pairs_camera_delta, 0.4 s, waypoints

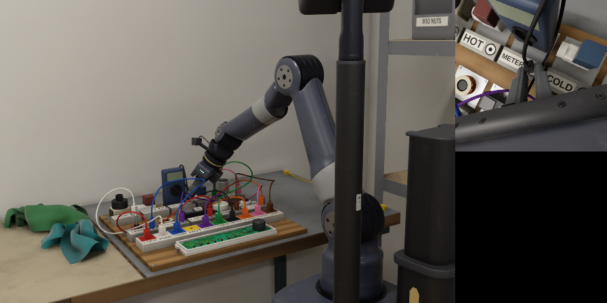R -110 127 1638, -52 77 38, 34 -22 91, 13. Base. Camera 547, -3 -98 -22

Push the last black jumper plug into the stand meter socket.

position x=+1 y=-3 z=+0 rotation rx=-0.2 ry=+0.0 rz=+0.1 grip=-13 | base forward=+0 left=+0 turn_left=+0.0
